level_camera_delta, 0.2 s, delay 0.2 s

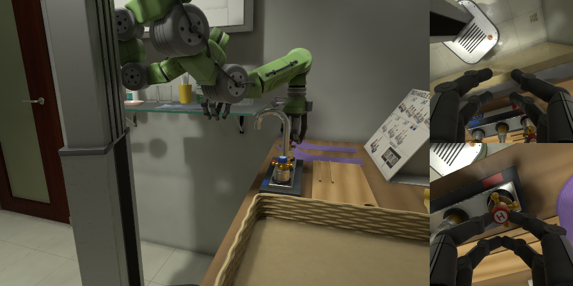R 267 230 885, 0 100 0, 63 0 78, 18, tips 18 -17 146, 18 17 146, -18 5 143, -18 -5 143. L 5 154 967, 0 100 0, 64 0 77, 24, tips 18 20 147, 18 -20 147, -18 -20 147, -18 20 147. Base. Camera 345, 0 26 97, 100 1 0

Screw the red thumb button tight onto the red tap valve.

R492501499501536501486t501519491i498473487m500484492r500515491 L500500500500500500501t500500501i500500500m500500500r500500500 B500500500
